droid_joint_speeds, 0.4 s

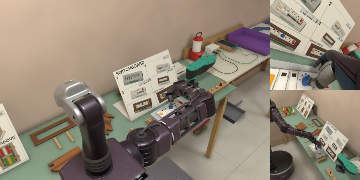R joints 84 94 -107 72 90 -32 14, 373 -636 871, 0 1 -100, 85 -53 -1, 18, tips 12 18 104, 13 60 105, 6 36 62, -9 34 55, -18 33 50. Torso joints 640. Base. Camera -277 138 1713, 62 -50 -60, -64 -77 -2

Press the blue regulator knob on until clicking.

[0.12, 0.20, 0.32, 0.41, -0.39, -0.41, 0.26, 0.79, 0.000, 0.000, 0.000, 0.000, 0.000, 0.000, 0.000, 0.000, 0.000, 0.000, 0.000, 0.000, 0.000, 0.000, 0.000, 0.001, 0.000, 0.000, 0.000]
